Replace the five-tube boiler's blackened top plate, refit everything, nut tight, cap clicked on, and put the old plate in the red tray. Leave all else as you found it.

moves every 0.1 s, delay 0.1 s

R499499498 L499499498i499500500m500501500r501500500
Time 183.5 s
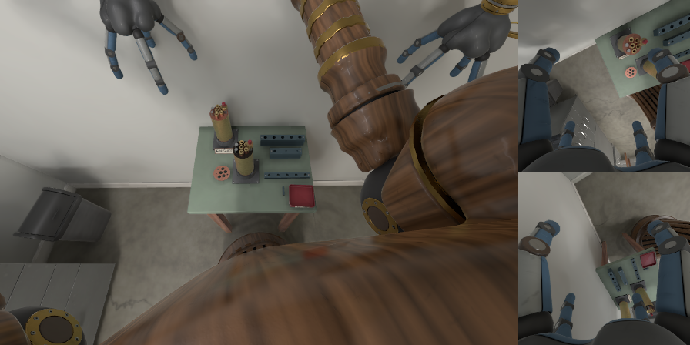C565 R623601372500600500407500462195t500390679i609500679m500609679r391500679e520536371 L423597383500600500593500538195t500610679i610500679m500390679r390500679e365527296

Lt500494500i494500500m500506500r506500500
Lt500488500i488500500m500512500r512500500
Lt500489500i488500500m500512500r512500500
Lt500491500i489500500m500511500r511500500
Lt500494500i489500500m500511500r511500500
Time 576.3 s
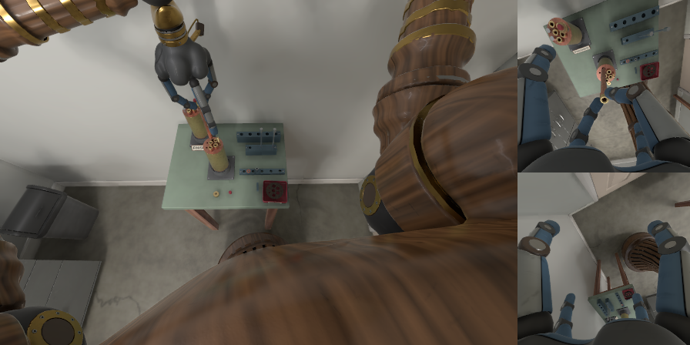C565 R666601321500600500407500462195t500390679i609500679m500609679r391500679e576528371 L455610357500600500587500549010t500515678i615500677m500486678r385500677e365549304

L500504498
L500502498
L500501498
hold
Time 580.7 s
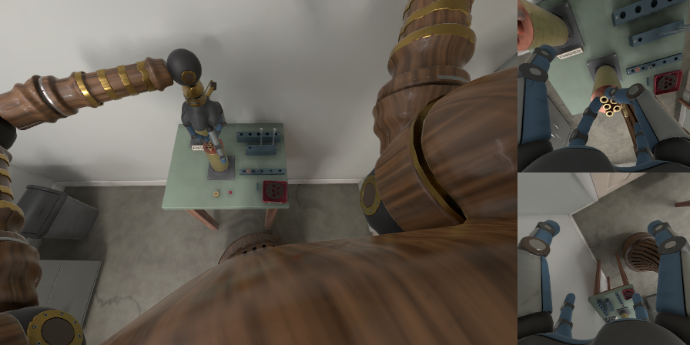C565 R666601321500600500407500462195t500390679i609500679m500609679r391500679e576528371 L454653358501600498587500549010t500515678i615500677m500486678r385500677e365574304

L499502498
hold
hold
hold
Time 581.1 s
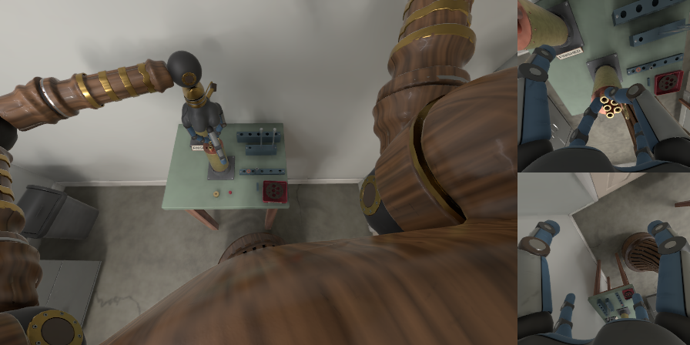C565 R666601321500600500407500462195t500390679i609500679m500609679r391500679e576528371 L454654358501600498587500549010t500515678i615500677m500486678r385500677e365574304

hold
Lt500492495m500512493
Lt500499500m500501500
Lt500501500m500499500
Lt500501500m500498500
Lt500502499m500498499
Lt500502499i502500499m500497499r498500499
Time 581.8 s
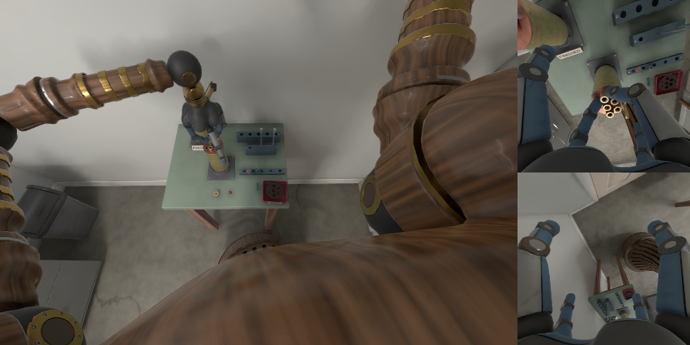C565 R666601321500600500407500462195t500390679i609500679m500609679r391500679e576528371 L454654358501600498587500549015t500518678i615500677m500483679r385500677e365574304

Lt500502499
Lt500501500i508500496m500497500r491500496
Lt500501501i518500490m500497501r485500492
Li520500488r478500487
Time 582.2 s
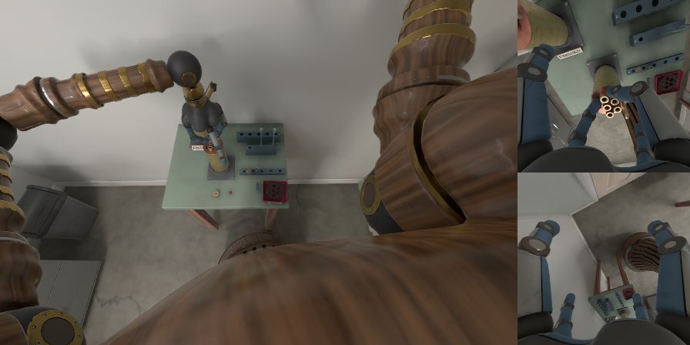C565 R666601321500600500407500462195t500390679i609500679m500609679r391500679e576528371 L454654358501600498587500549020t500520678i623500673m500480678r377500673e365574304

Lt500501501i519500487r481500487
Li512500491r486500490
Li508500494r492500494
L499496499t500502500i505500496m500497500r495500496
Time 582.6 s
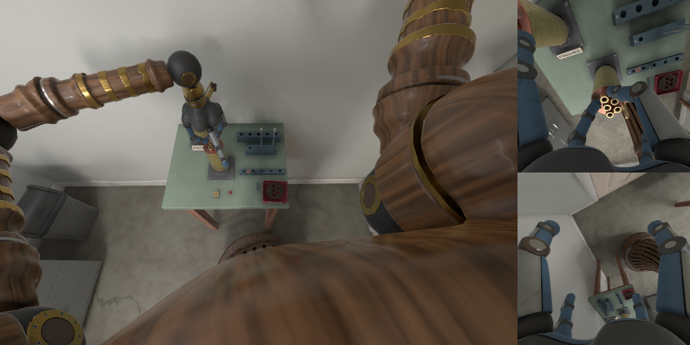C565 R666601321500600500407500462195t500390679i609500679m500609679r391500679e576528371 L454654358501600498587500549022t500521679i641500661m500479679r358500661e365574304

L499491499i504500497
L500481498500499499500m500498500
L500470498500497499500r499500499
L511471502500495500500
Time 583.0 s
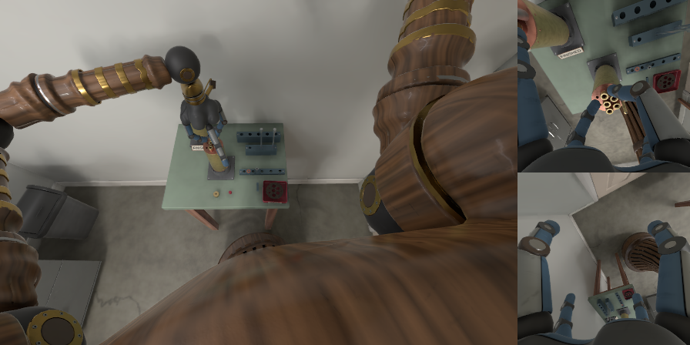C565 R666601321500600500407500462195t500390679i609500679m500609679r391500679e576528371 L454648358502600498587499550026t500523679i646500657m500477679r355500658e364570303

L531484510500493501500e528495524
L547498515500492501500e540504531
L551504517501492501500
L550506516501493501500
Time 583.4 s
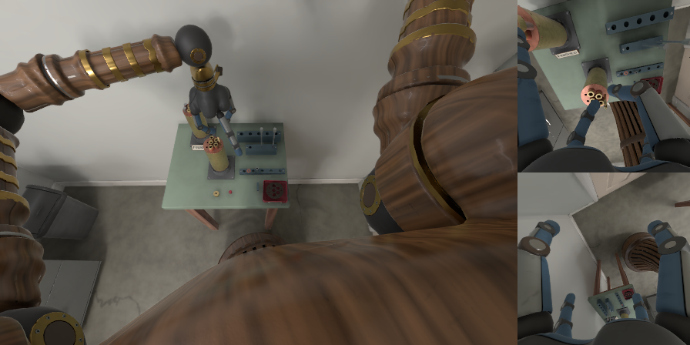C565 R667602322500600500407500462195t500390679i609500679m500609679r391500679e576528371 L471643364501600499580500560026t500523679i646500657m500477679r354500658e379569315

L549507515501493500500
L549506515501492500500
L549505515501492500500
L542510513502493500500
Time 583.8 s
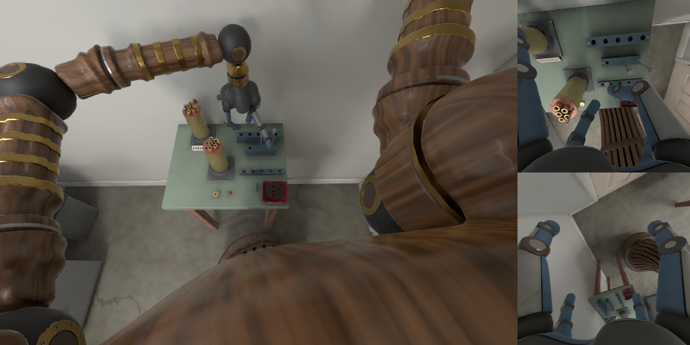C565 R666601321500600500407500462195t500390679i609500679m500609679r391500679e576528371 L490646371500600498573501568026t500523679i646500657m500477679r354500658e400570325

L530519509502493500500
L516522504501494499500
L505518501501497499500
L498511499
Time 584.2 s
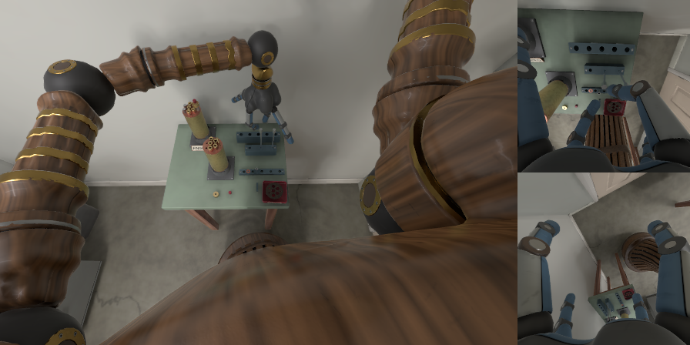C565 R666602321500600500407500462195t500390679i609500679m500609679r391500679e575528370 L502654375500600499566501575026t500523679i646500657m500477679r354500658e408575328

L498504498
L499500498
hold
hold
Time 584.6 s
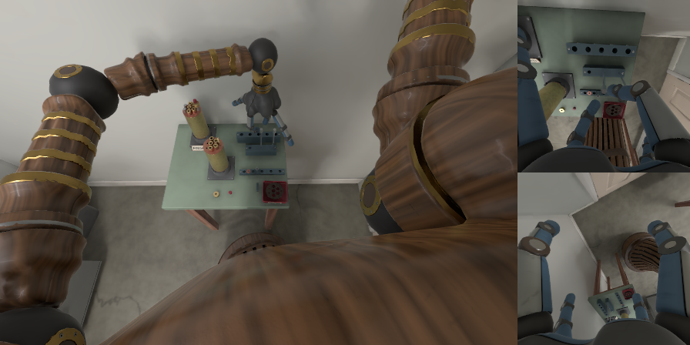C565 R666601321500600500407500462195t500390679i609500679m500609679r391500679e576528371 L502656375500600500566500575026t500523679i646500657m500477679r354500658e408575328

hold
hold
L499500499500504500500
L499501499500509500500
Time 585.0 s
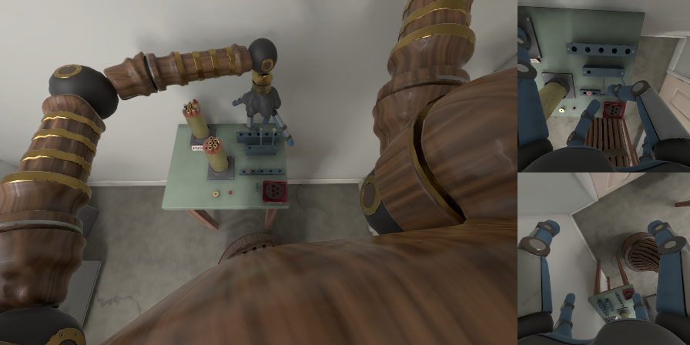C565 R666601321500600500407500462195t500390679i609500679m500609679r391500679e575528371 L502656375500600500568500573026t500523679i646500657m500477679r354500658e408575328

L500502499500513500500e503506500
L500502499501515500500
L499502498500516500500
L499502498500516500500
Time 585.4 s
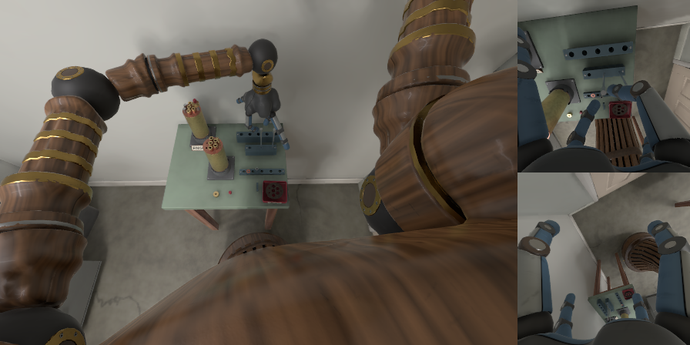C565 R666601321500600500407500462195t500390679i609500679m500609679r391500679e575528370 L502657375500600500581500559026t500523679i646500657m500477679r354500658e408576328

L499503499500515500500
L499503499500515500500
L499506499500512500500
L500508499500508500500
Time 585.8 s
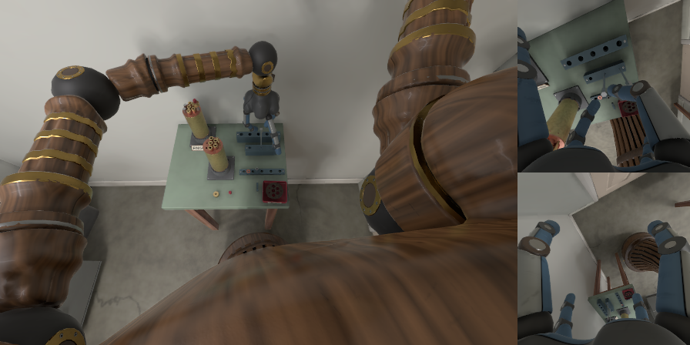C565 R666601321500600500407500462195t500390679i609500679m500609679r391500679e575528370 L501659375500600500593500537026t500523679i646500657m500477679r354500658e409576328

L500508498
L499506498
L499503498501500499500
hold
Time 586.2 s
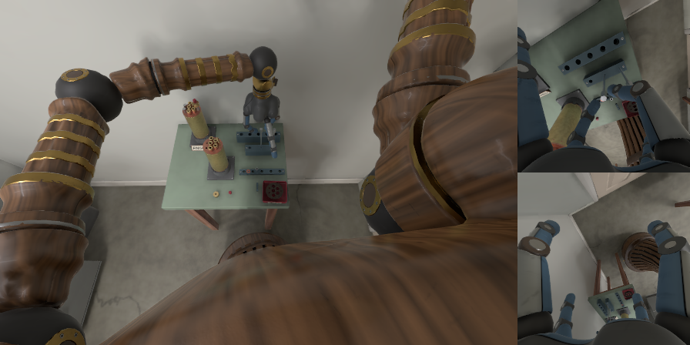C565 R666601321500600500407500462195t500390679i609500679m500609679r391500679e575528370 L501662375500600500594501534026t500523679i646500657m500477679r354500658e409578328

L499499499
hold
Lt500498500m500502500
Lt500495500m500504500
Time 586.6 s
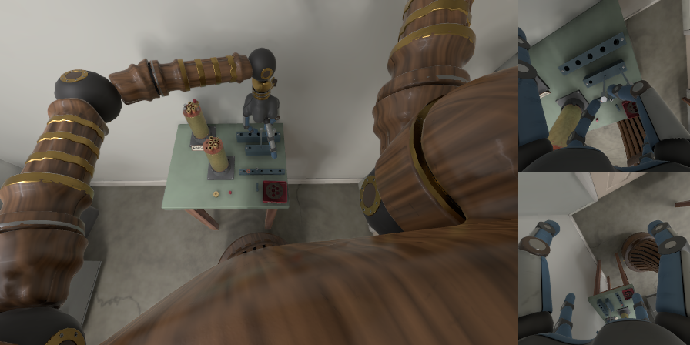C565 R666601321500600500407500462195t500390679i609500679m500609679r391500679e575528370 L502662375500600500594500534025t500522679i646500657m500478679r354500658e409578328

Lm500504500
Lt500495500m500505500
Lt500495500m500505500
Lt500495500m500505500
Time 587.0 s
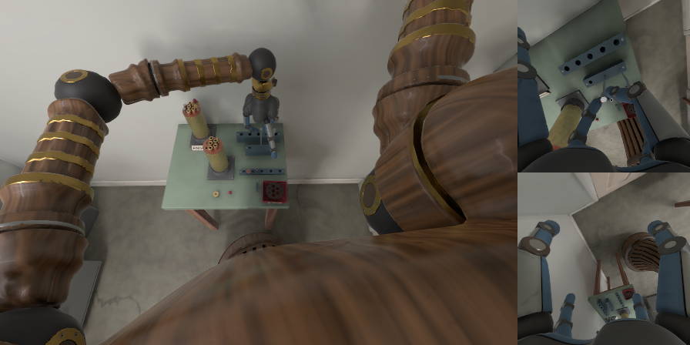C565 R666601321500600500407500462195t500390679i609500679m500609679r391500679e575528370 L501662375500600500594500534015t500516679i646500657m500482679r354500658e409578328

Lt500495500m500505500
Lt500495500m500505500
Lt500497498i499500501m500505497
Lt500491494i495500504m500514491r505500505
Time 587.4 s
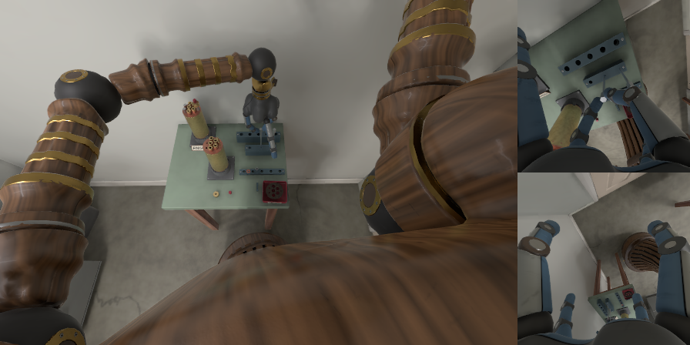C565 R666601321500600500407500462195t500390679i609500679m500609679r391500679e575528371 L501662375500600500594500534008t500513679i646500658m500485679r354500658e409578328

Lt500485490i493500506m500523484r508500506
Lt500484489i492500506m500524484r508500506
Lt500484490i492500506r508500506
Li492500506r508500506
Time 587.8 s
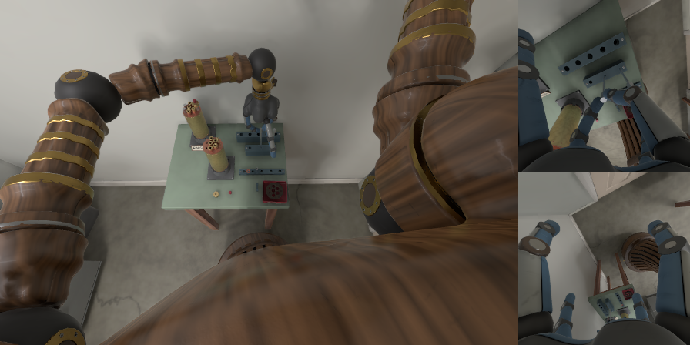C565 R666601321500600500407500462195t500390679i609500679m500609679r391500679e575528370 L501662375500600500594500534006t500512678i638500664m500486678r363500664e409578328

Li492500505r508500505
Li492500505r508500505
Li492500505r508500505
L500498499i492500505r508500505
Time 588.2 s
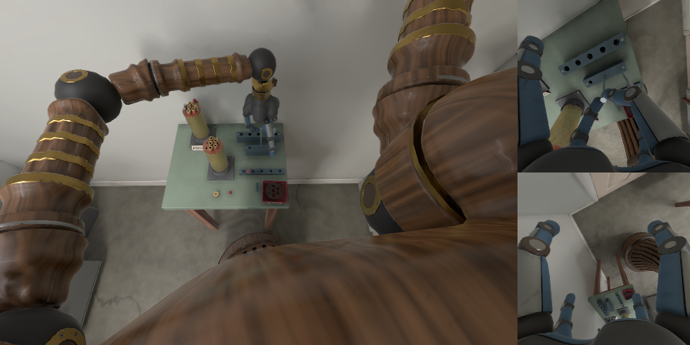C565 R666601321500600500407500462195t500390679i609500679m500609679r391500679e575528370 L501662375500600500594500534006t500512678i628500670m500486678r372500671e409578328

L500493498i491500505r509500505
L499486498i491500504r508500504
L499476498
L500467498i495500502r504500502
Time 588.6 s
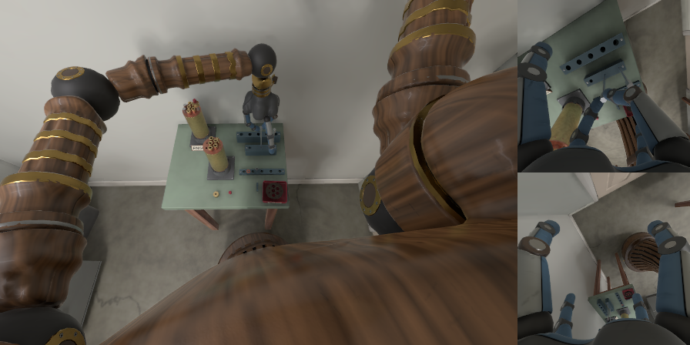C565 R666601321500600500407500462195t500390679i609500679m500609679r391500679e575528370 L502655375500600500594499534006t500512678i617500676m500486678r382500676e408575328

L499457499
L499450499500499500500
L499447498499497500500
L499449498499496500500
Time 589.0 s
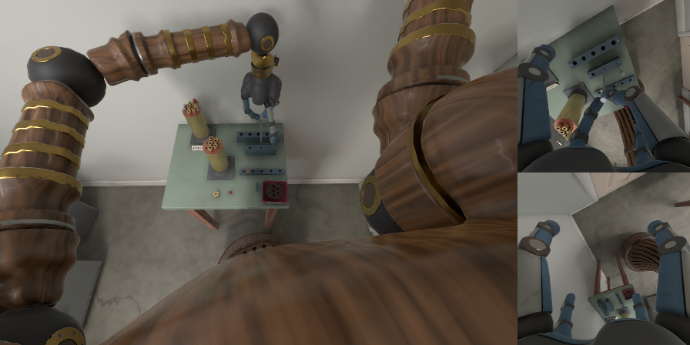C565 R666601321500600500407500462195t500390679i609500679m500609679r391500679e575528370 L502633375501600500593499537006t500512678i616500677m500486678r384500677e407564328

L498454498500494501500
L497459497500491501500e503481500
L494463495500488500500e499486499
L489467494499486500500e494486497
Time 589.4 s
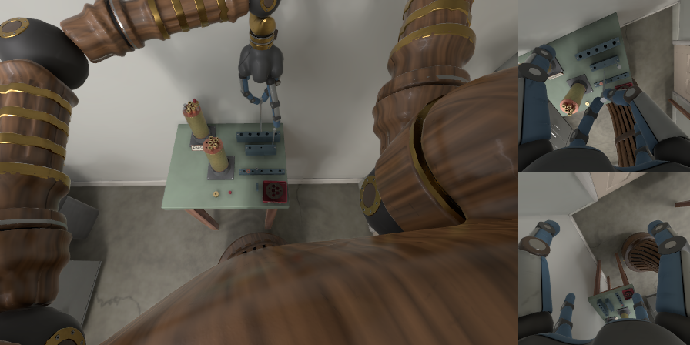C565 R666601321500600500407500462195t500390679i609500679m500609679r391500679e575528370 L499616374500600501586500551006t500512678i616500677m500486678r384500677e406554328

L484469491499484500500
L479470489500483500500
L473469486500482500500
L469469484499482500500
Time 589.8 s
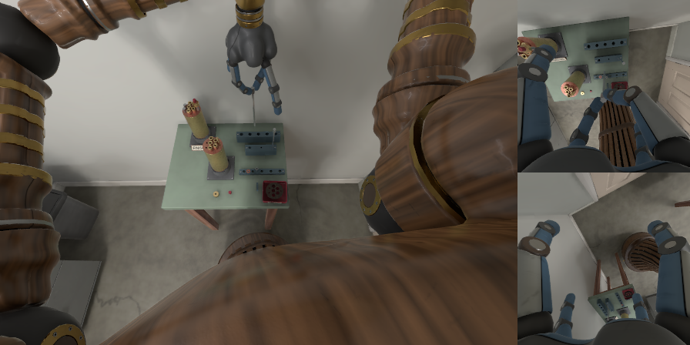C565 R666601321500600500407500462195t500390679i609500679m500609679r391500679e575528370 L490603369500600501570499572006t500512678i616500677m500486678r384500677e398546324

L466470482499482500500
L463470481500482500500
L461470480499482501500
L460472479499482501500
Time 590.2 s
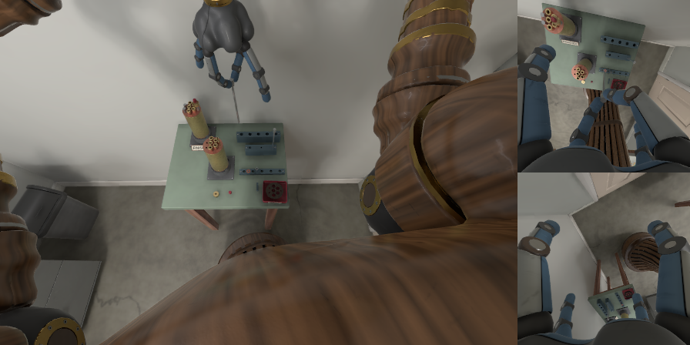C565 R666601321500600500407500462195t500390679i609500679m500609679r391500679e576528370 L476591363500600501550499586006t500512678i616500677m500486678r384500677e384538315

L461483480499483500500e469494479
L462494481499483500500
L464500482499482500500
L468500484499483500500
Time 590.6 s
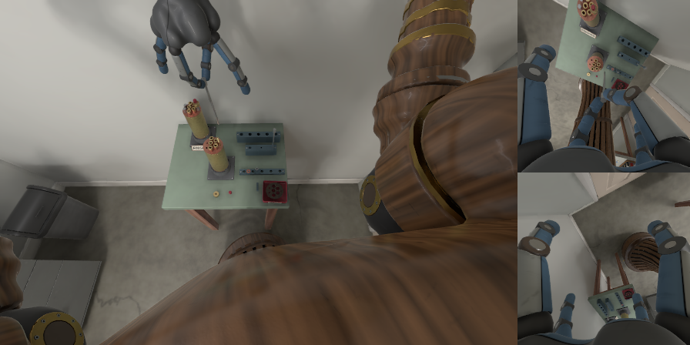C565 R666601321500600500407500462195t500390679i609500679m500609679r391500679e576528371 L460588355500600501525499597006t500512678i616500677m500486678r384500677e369536305

L474499486499484500500
L480499488499485501500
L486500492500487501500
L491501495500490500500
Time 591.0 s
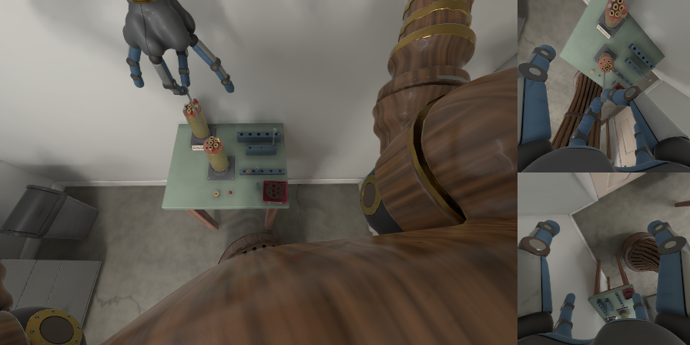C565 R666601321500600500407500462195t500390679i609500679m500609679r391500679e576528371 L451588350500600501503499600006t500512678i616500677m500486678r384500677e362534297

L494504496499493500500
L496512497499495500500
L498528498
L499541498500499500500e496525504
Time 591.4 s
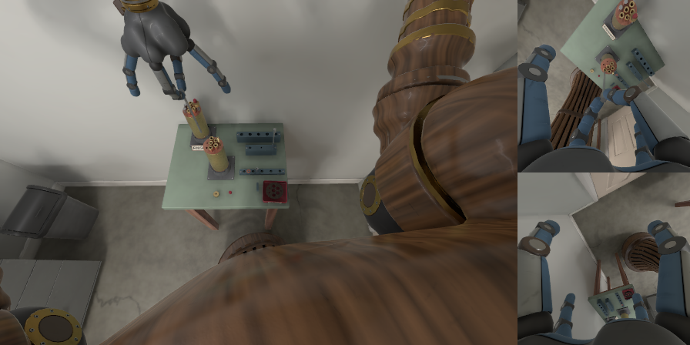C565 R666601322500600500407500462195t500390679i609500679m500609679r391500679e576528371 L449594350500600500495500600006t500512678i616500677m500486678r384500677e360537296

L499538498e497525504
L499527498
L500513498
hold
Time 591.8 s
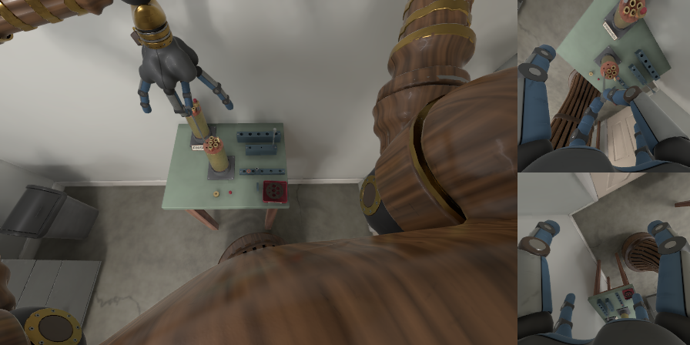C565 R666601321500600500407500462195t500390679i609500679m500609679r391500679e576528371 L450607350500600499494501600006t500512678i616500677m500486678r384500677e359544297

hold
hold
hold
L499500499
L498501499
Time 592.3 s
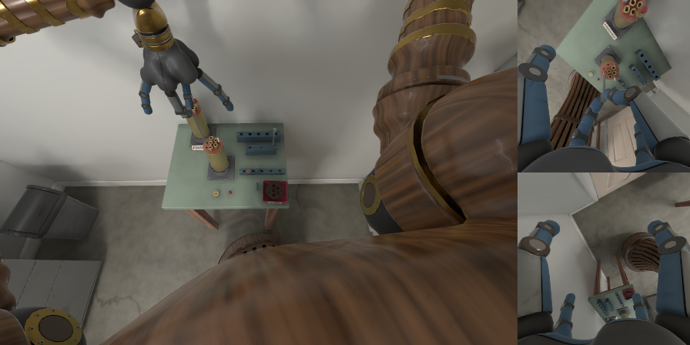C565 R666601321500600500407500462195t500390679i609500679m500609679r391500679e576528371 L449607350500600500494500600006t500512678i616500677m500486678r384500677e359544297

L498503498
L498504498
L498505498
L498506499
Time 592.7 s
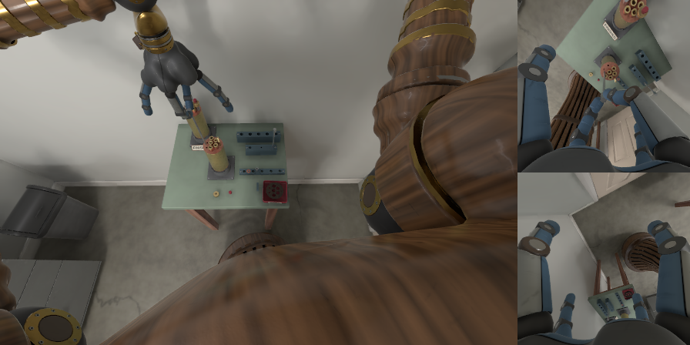C565 R666601321500600500407500462195t500390679i609500679m500609679r391500679e576528371 L449609350500600500494500600006t500512678i616500677m500486678r384500677e359545297

L498506499
L498505499
L498503498
L498502498
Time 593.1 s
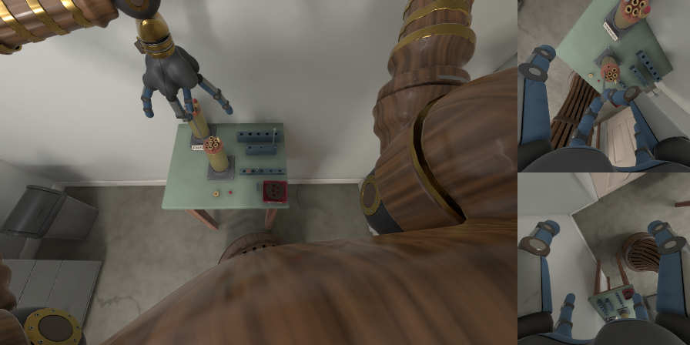C565 R666601321500600500407500462195t500390679i609500679m500609679r391500679e576528371 L448611350500600499494501600006t500512678i616500677m500486678r384500677e358546297

hold
hold
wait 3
L500500498
hold
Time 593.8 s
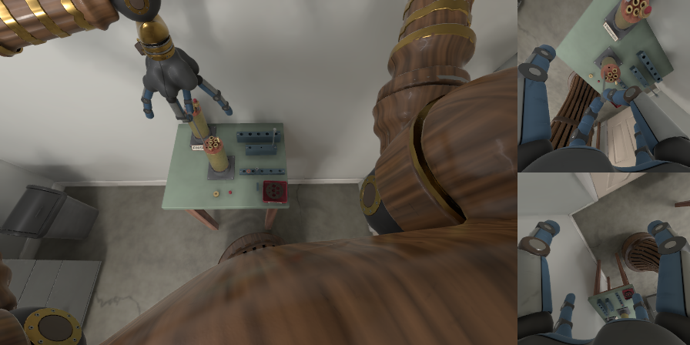C565 R666601321500600500407500462195t500390679i609500679m500609679r391500679e576528371 L448612350500600500494500600006t500512678i616500677m500486678r384500677e358546297

L500501499
L500502499
L500503498
L499504498
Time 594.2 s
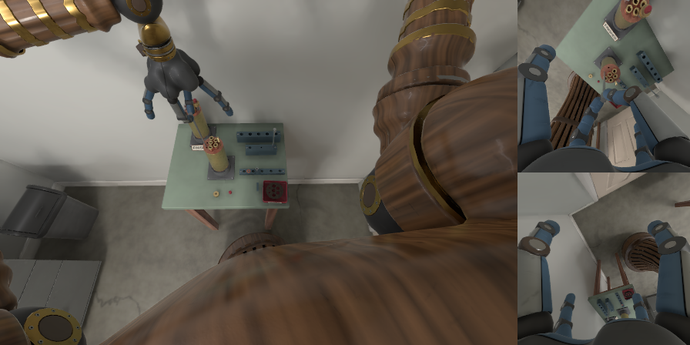C565 R666601321500600500407500462195t500390679i609500679m500609679r391500679e576528371 L449613350500600500494500600006t500512678i616500677m500486678r384500677e358547297

hold
hold
hold
L500504498
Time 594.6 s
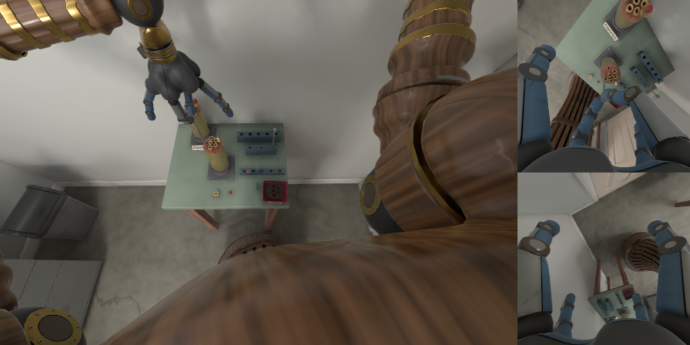C565 R666601321500600500407500462195t500390679i609500679m500609679r391500679e576528371 L448614350500600500494500600006t500512678i616500677m500486678r384500677e358547297

L501510498500500501500
L502518499500500502500
L502526499
L502535499500500501500
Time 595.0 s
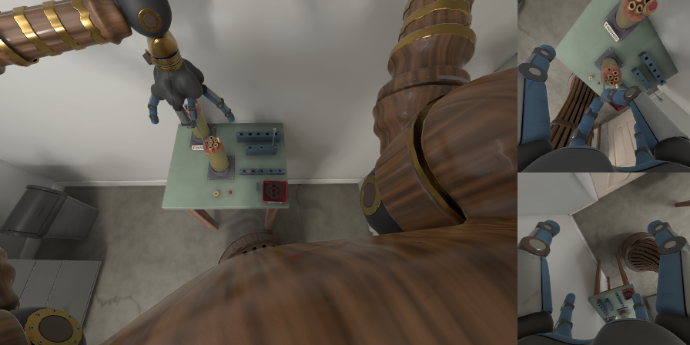C565 R666601321500600500407500462195t500390679i609500679m500609679r391500679e576528371 L449622350498600499494501600006t500512678i616500677m500486678r384500677e359551299

L500541499
L499544498
L499544498e500529502
L499536498e501526501
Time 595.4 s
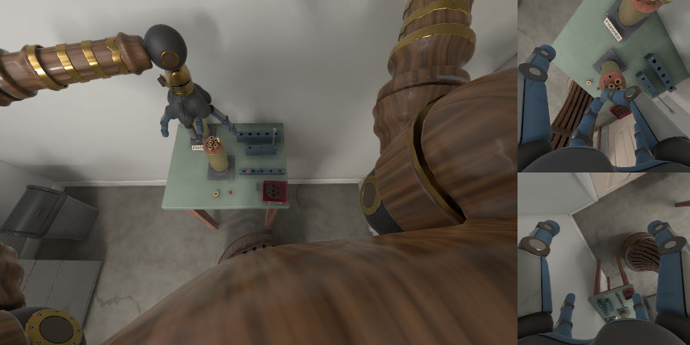C565 R666601321500600500407500462195t500390679i609500679m500609679r391500679e576528371 L449641350498600499494501600006t500512678i616500677m500486678r384500677e360561300

L499527498
L500518498
L500512498
L499507499
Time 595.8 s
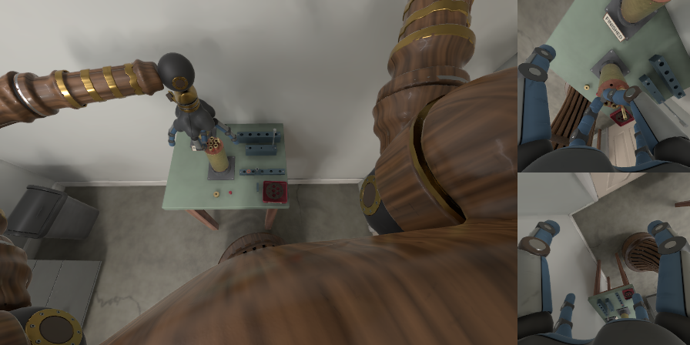C565 R666602321500600500407500462195t500390679i609500679m500609679r391500679e576528371 L449651350498600499494501600006t500512678i616500677m500486678r384500677e360568300

L499505499
hold
hold
hold
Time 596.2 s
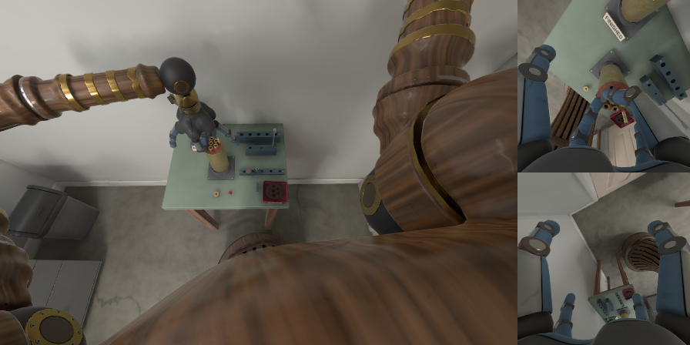C565 R666602321500600500407500462195t500390679i609500679m500609679r391500679e576528371 L449653350498600499494501600006t500512678i616500677m500486678r384500677e360568300

L499501498
L499502498
L499502498
L499502498
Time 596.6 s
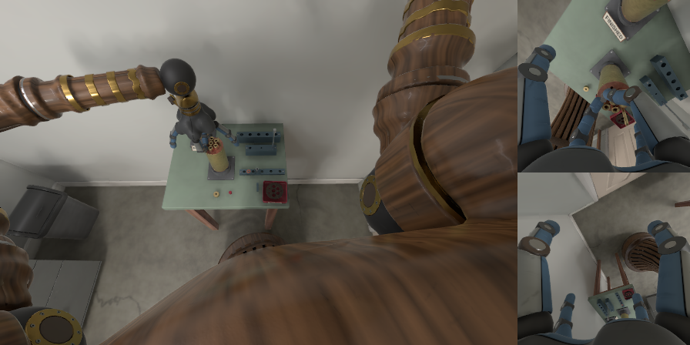C565 R666602321500600500407500462195t500390679i609500679m500609679r391500679e576528371 L449653350498600499494501600006t500512678i616500677m500486678r384500677e360569300

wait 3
Lt500492495m500512493
Lt500501500m500501500
Lm500499500
Lt500501500m500498500
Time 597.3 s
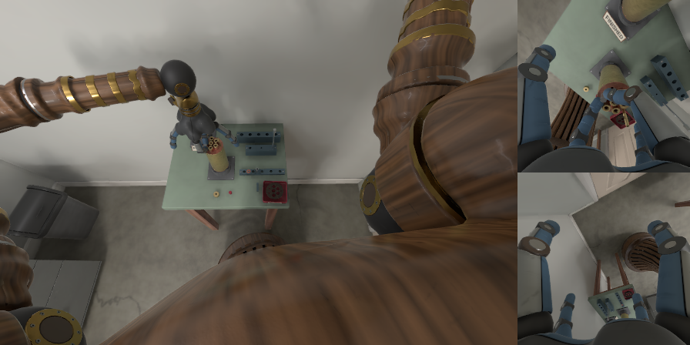C565 R666602321500600500407500462195t500390679i609500679m500609679r391500679e576528371 L449654350498600499494501600008t500514679i616500677m500486679r384500677e360569300

Lt500501499m500498499
Lt500502499m500498499
Lt500503499m500498499
Lt500503500i504500498m500498500r496500498
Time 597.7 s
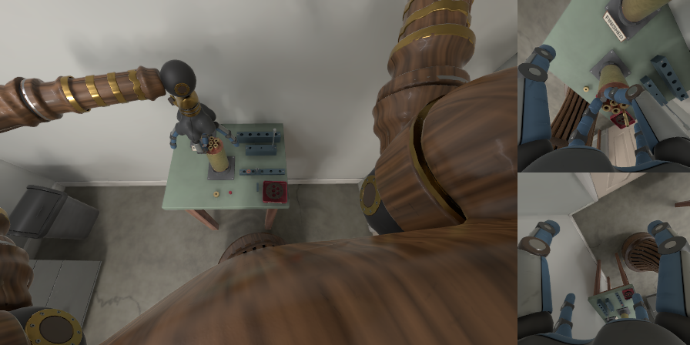C565 R666602321500600500407500462195t500390679i609500679m500609679r391500679e576528371 L449654350498600499494501600013t500516678i616500677m500483678r384500677e360569300

Li515500492r484500491
Lt500502501i517500491m500499501r478500487
Li521500487r481500488
Li517500488m500499501r485500489
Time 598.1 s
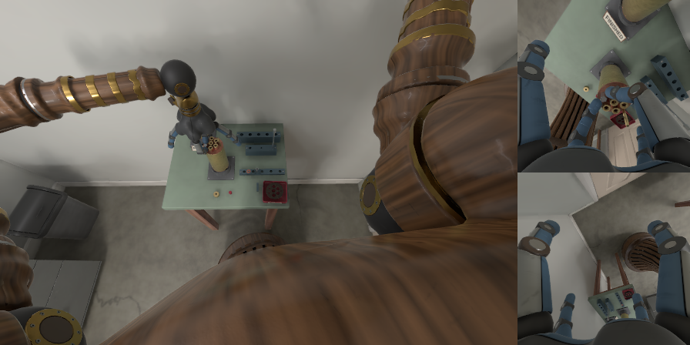C565 R666602321500600500407500462195t500390679i609500679m500609679r391500679e576528371 L449654350498600499494501600018t500518678i632500668m500481678r365500666e360569300

Li512500491r490500492
L499497499t500505500i507500494m500496500
L499491499
L500481498i502500498
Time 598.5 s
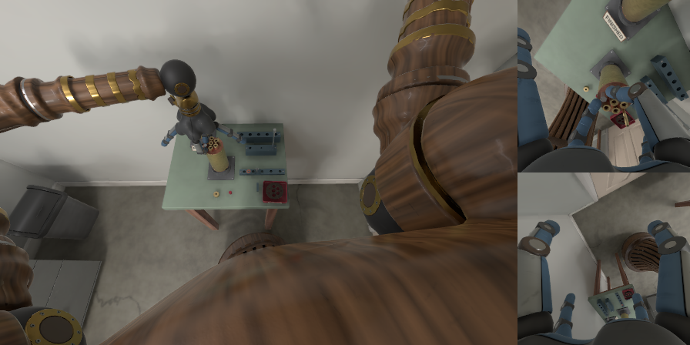C565 R666602321500600500407500462195t500390679i609500679m500609679r391500679e576528371 L449653350498600499494501600022t500521678i644500659m500480679r355500659e360568300

L500469498r499500499
L508466502
L522471507500499500500
L535484512500499500500
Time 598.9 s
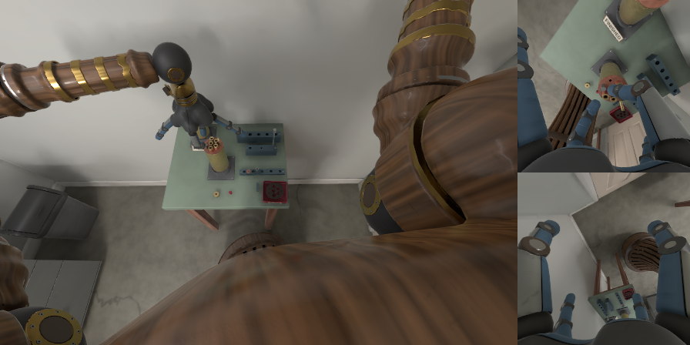C565 R667602321500600500407500462195t500390679i609500679m500609679r391500679e576528371 L454640352498600500494500600027t500523678i645500658m500477679r354500658e363561303

L545497516
L549506518500500499500
L549508517
L548508516501499499500
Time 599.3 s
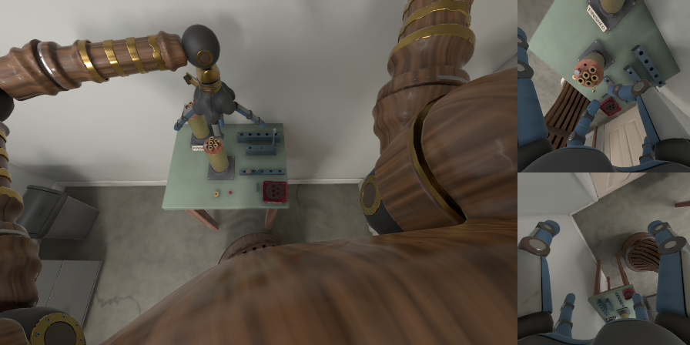C565 R666602321500600500407500462195t500390679i609500679m500609679r391500679e576528370 L474640359498600499493501600027t500524678i645500658m500477679r354500658e380562316

L548508516e545511524
L549508517e548513522
L549508517
L549507517502500499500
